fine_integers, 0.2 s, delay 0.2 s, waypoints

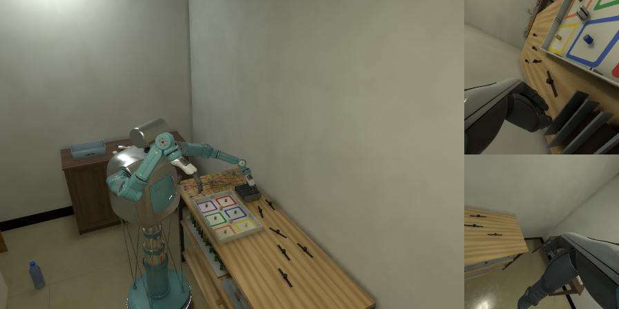R 505 -258 639, 0 0 -100, 100 0 0, 96, tips 15 -12 123, 21 106 124, 4 106 125. L 441 612 89, 20 28 -94, -82 58 0, 12, tips 15 -33 125, 21 -60 126, 4 -60 126. Base. Camera 1213 -1214 1406, -41 79 -46, 88 48 3
50514,-25786,63858,22209,22215,1,9600,1501,-1200,12308,2122,10562,12426,403,10631,12533,44150,61198,8925,-12967,25071,2270,1161,1535,-3334,12463,2106,-5997,12577,425,-5993,12560,0,0,0

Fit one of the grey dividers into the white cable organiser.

50471,-25777,63899,22208,22212,-4,9600,1500,-1198,12308,2123,10560,12426,403,10630,12534,44218,61207,8089,-12980,25058,2269,1145,1541,-3339,12466,2103,-5992,12578,425,-5987,12562,-21,38,1
